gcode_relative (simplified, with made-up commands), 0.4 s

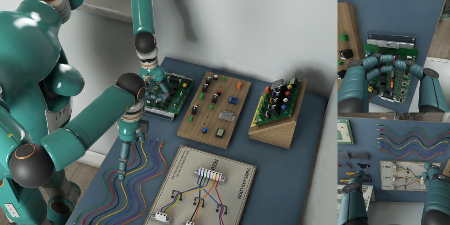R 400 -180 260, 0 0 -100, 0 100 0, 126, tips 0 -75 146, 12 74 147, -12 74 147. L 358 300 40, 23 -4 -97, -97 9 -23, 0, tips 0 9 128, 12 -8 129, -12 -8 130. Base. Camera 691 -1154 1357, -14 72 -68, 97 24 5

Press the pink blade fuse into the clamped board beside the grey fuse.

T2 G91 G1 X1.1 Y0.5 Z-3.8
